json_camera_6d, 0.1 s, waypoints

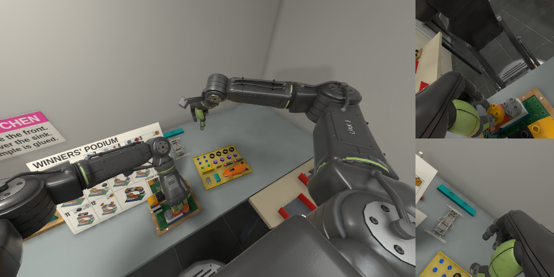R -38 -65 644, 0 71 70, -51 -61 61, 28, tips 15 17 124, 15 76 125, 6 44 74, -10 40 66, -21 39 59. L -116 235 550, 0 71 70, -52 -60 61, 1, tips 15 -36 124, 15 -61 126, 6 -44 74, -10 -40 66, -21 -39 60. Base. Camera 1438, 0 -71 -70
{"right": {"position": [-0.038, -0.065, 0.644], "rotation": [-0.862, 0.358, -0.359, -0.507, -0.607, 0.613], "gripper": 0.028, "thumb": [0.015, 0.017, 0.124], "index": [0.015, 0.076, 0.125], "middle": [0.006, 0.044, 0.074], "ring": [-0.010, 0.040, 0.066], "little": [-0.021, 0.039, 0.059]}, "left": {"position": [-0.116, 0.235, 0.550], "rotation": [-0.855, 0.365, -0.368, -0.518, -0.600, 0.609], "gripper": 0.001, "thumb": [0.015, -0.036, 0.124], "index": [0.015, -0.061, 0.126], "middle": [0.006, -0.044, 0.074], "ring": [-0.010, -0.040, 0.066], "little": [-0.021, -0.039, 0.060]}, "base": [0.000, 0.000, 0.000]}

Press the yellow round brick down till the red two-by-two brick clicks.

{"right": {"position": [-0.038, -0.065, 0.642], "rotation": [-0.863, 0.358, -0.357, -0.505, -0.611, 0.609], "gripper": 0.029, "thumb": [0.015, 0.017, 0.124], "index": [0.015, 0.076, 0.125], "middle": [0.006, 0.044, 0.074], "ring": [-0.010, 0.040, 0.065], "little": [-0.021, 0.040, 0.058]}, "left": {"position": [-0.116, 0.207, 0.522], "rotation": [-0.854, 0.365, -0.370, -0.520, -0.598, 0.610], "gripper": 0.001, "thumb": [0.016, -0.037, 0.125], "index": [0.016, -0.058, 0.125], "middle": [0.006, -0.044, 0.074], "ring": [-0.010, -0.040, 0.066], "little": [-0.021, -0.039, 0.059]}, "base": [0.000, 0.000, 0.000]}
